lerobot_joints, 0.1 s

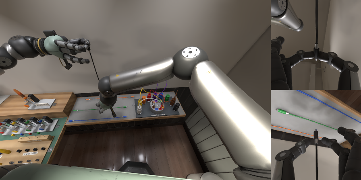R joints 103 -12 -108 93 -57 -16 65, 480 224 990, 39 31 -87, -64 77 -1, 25, tips 0 -22 144, 23 57 147, 0 21 147, -23 49 147. L joints 102 86 -90 113 -3 55 8, 492 221 1372, 16 -99 0, 99 16 1, 4, tips 0 12 128, 23 -78 145, 0 -9 130, -23 -84 143. Torso joints 786. Base. Camera 135 10 1513, 69 6 -72, 8 -100 0
{"right_j1.pos": 102.5, "right_j2.pos": -12.0, "right_j3.pos": -108.1, "right_j4.pos": 93.3, "right_j5.pos": -57.0, "right_j6.pos": -16.3, "right_j7.pos": 64.8, "right_grip.pos": 20, "right_thumb_x.pos": 0.0, "right_thumb_y.pos": -22.0, "right_thumb_z.pos": 143.5, "right_index_x.pos": 23.0, "right_index_y.pos": 57.1, "right_index_z.pos": 146.7, "right_middle_x.pos": 0.0, "right_middle_y.pos": 20.8, "right_middle_z.pos": 146.6, "right_ring_x.pos": -23.0, "right_ring_y.pos": 49.2, "right_ring_z.pos": 147.1, "left_j1.pos": 101.5, "left_j2.pos": 86.4, "left_j3.pos": -89.9, "left_j4.pos": 112.9, "left_j5.pos": -3.3, "left_j6.pos": 54.6, "left_j7.pos": 8.2, "left_grip.pos": 3, "left_thumb_x.pos": 0.0, "left_thumb_y.pos": 12.3, "left_thumb_z.pos": 128.4, "left_index_x.pos": 23.0, "left_index_y.pos": -77.6, "left_index_z.pos": 144.6, "left_middle_x.pos": 0.0, "left_middle_y.pos": -9.2, "left_middle_z.pos": 130.2, "left_ring_x.pos": -23.0, "left_ring_y.pos": -83.9, "left_ring_z.pos": 143.2, "t1.pos": 785.9, "forward.pos": 0.0, "left.pos": 0.0, "turn_left.pos": 0.0}

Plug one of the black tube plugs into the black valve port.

{"right_j1.pos": 102.5, "right_j2.pos": -12.0, "right_j3.pos": -108.1, "right_j4.pos": 93.3, "right_j5.pos": -57.0, "right_j6.pos": -16.3, "right_j7.pos": 64.8, "right_grip.pos": 18, "right_thumb_x.pos": 0.0, "right_thumb_y.pos": -21.8, "right_thumb_z.pos": 144.8, "right_index_x.pos": 23.0, "right_index_y.pos": 57.5, "right_index_z.pos": 146.6, "right_middle_x.pos": 0.0, "right_middle_y.pos": 19.0, "right_middle_z.pos": 146.5, "right_ring_x.pos": -23.0, "right_ring_y.pos": 49.6, "right_ring_z.pos": 147.1, "left_j1.pos": 101.5, "left_j2.pos": 86.4, "left_j3.pos": -89.9, "left_j4.pos": 112.9, "left_j5.pos": -3.3, "left_j6.pos": 54.7, "left_j7.pos": 8.2, "left_grip.pos": 0, "left_thumb_x.pos": 0.0, "left_thumb_y.pos": -3.6, "left_thumb_z.pos": 118.8, "left_index_x.pos": 23.0, "left_index_y.pos": -77.7, "left_index_z.pos": 144.6, "left_middle_x.pos": 0.0, "left_middle_y.pos": 17.8, "left_middle_z.pos": 108.0, "left_ring_x.pos": -23.0, "left_ring_y.pos": -88.5, "left_ring_z.pos": 140.0, "t1.pos": 785.9, "forward.pos": 0.0, "left.pos": 0.0, "turn_left.pos": 0.0}
